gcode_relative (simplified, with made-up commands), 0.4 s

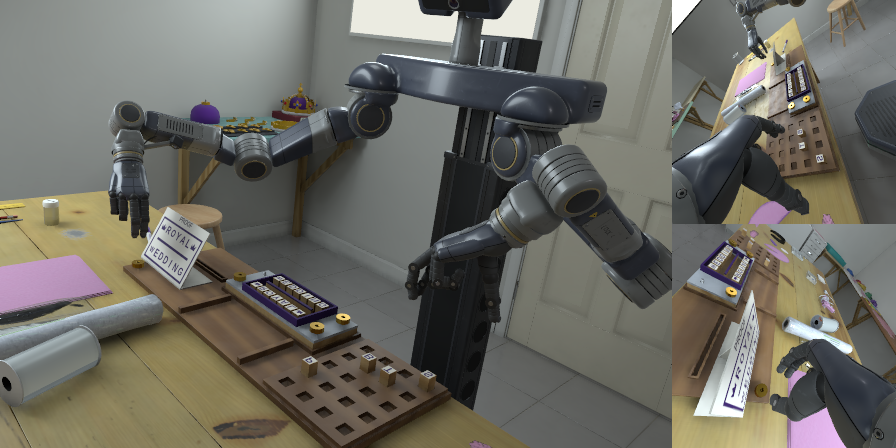R 588 -352 101, 0 0 -100, 34 94 0, 32, tips 15 23 124, 24 70 125, 6 70 125, -10 40 66, -22 39 59. L 416 330 185, 0 0 -100, -31 95 0, 96, tips 15 12 123, 23 -104 125, 6 -106 126, -10 -40 66, -21 -39 59. Base. Camera 1062 742 530, -66 -69 -32, -74 66 10

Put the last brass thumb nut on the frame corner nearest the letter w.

T1 G91 G1 X0.2 Y0.1 Z-36.7 A0.0 B0.0 C0.0 S32.4
